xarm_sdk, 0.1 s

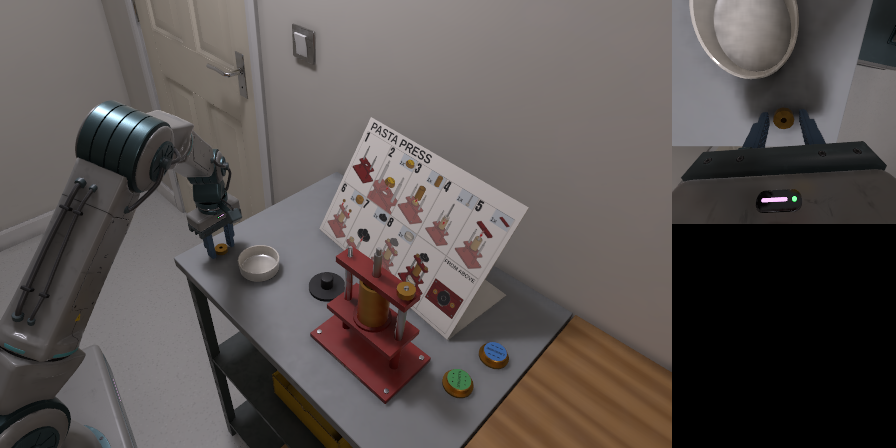R 470 353 879, 1 0 -100, -96 -27 0, 43. Camera 240 -465 1641, 43 63 -65, 84 -55 2
arm.set_servo_cartesian([470.0, 353.3, 879.0, -179.8, -0.3, -74.4])
arm.set_gripper_position(330)

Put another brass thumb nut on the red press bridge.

arm.set_servo_cartesian([470.6, 353.5, 877.4, -179.7, -0.3, -74.4])
